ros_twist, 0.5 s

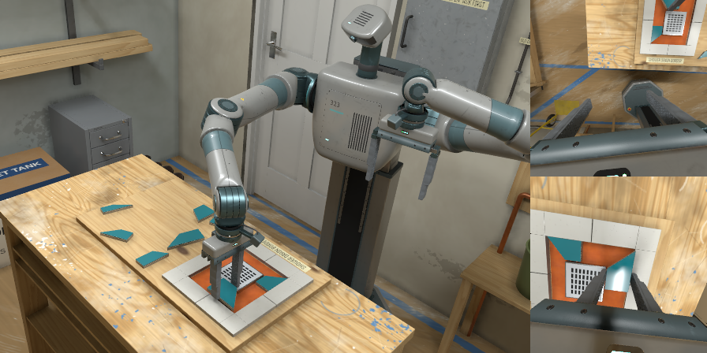R 756 -5 51, 0 0 -100, 98 -19 0, 56. L 444 275 328, 0 0 -100, 0 -100 0, 128. Camera 1594 582 974, -74 -44 -50, -55 83 8

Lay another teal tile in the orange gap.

right_twist: {linear: {x: 0.000, y: 0.001, z: -0.016}, angular: {x: 0.00, y: 0.00, z: 0.00}}
right_gripper: {position: 0.049}
left_twist: {linear: {x: 0.000, y: 0.000, z: 0.000}, angular: {x: 0.00, y: 0.00, z: 0.00}}
left_gripper: {position: 0.128}
